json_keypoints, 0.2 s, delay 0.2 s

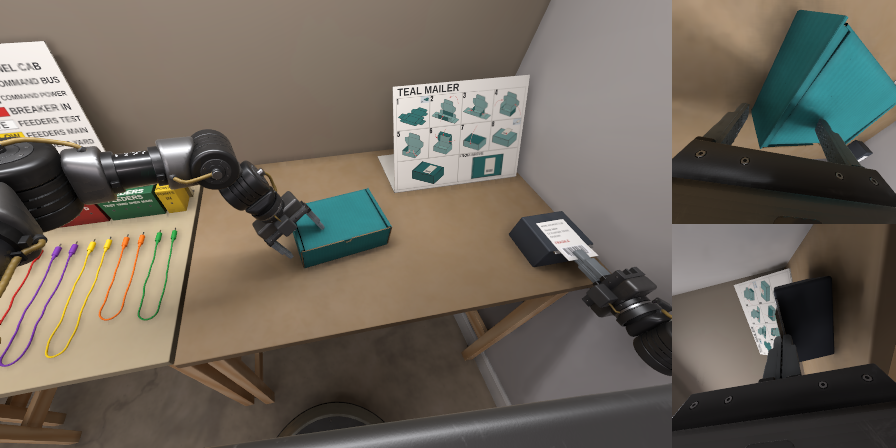R 408 -598 78, 99 7 -8, -8 -1 -100, 0. L 536 25 66, 0 -47 -88, 45 -79 42, 93. Base. Camera 125 -8 611, 63 -7 -77, -11 -99 0
{"right": {"points": [288.6, -607.4, 87.9, 408.6, -598.4, 87.9, 407.0, -598.6, 67.8]}, "left": {"points": [536.1, 81.6, 172.0, 561.5, -19.3, 89.6, 510.2, 70.0, 42.4]}, "base": [0.0, 0.0, 0.000]}

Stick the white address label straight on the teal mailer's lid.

{"right": {"points": [280.3, -595.2, 132.7, 400.3, -586.1, 128.9, 398.0, -586.4, 108.9]}, "left": {"points": [544.4, 78.8, 200.5, 574.0, -13.8, 113.2, 513.9, 61.1, 74.7]}}
